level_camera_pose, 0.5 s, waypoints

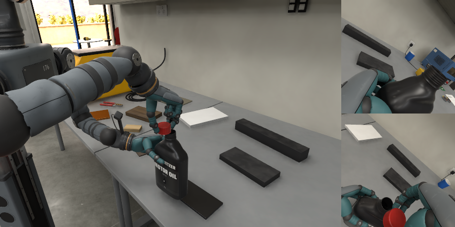R -27 286 553, 0 100 0, 74 0 67, 33, tips 15 23 124, 23 70 125, 6 71 125, -10 43 56, -22 42 51. L -15 419 596, 65 26 -72, -74 0 -67, 51, tips 16 -13 125, 21 -80 125, 4 -80 125, -13 -79 122, -28 -78 109. Camera 588, -1 41 91, 100 3 0
R493571388500600500574500567033t500500500i500500500m500500500r500500500l500500500 L496605399565526428426500433051t500500500i500500500m500500500r500500500l500500500

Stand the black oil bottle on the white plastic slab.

R488575395500600500567500575018t501513497i499494499m500493498 L486610396560526424422500438037t502466492i499519497m500510498r500504499l500502500
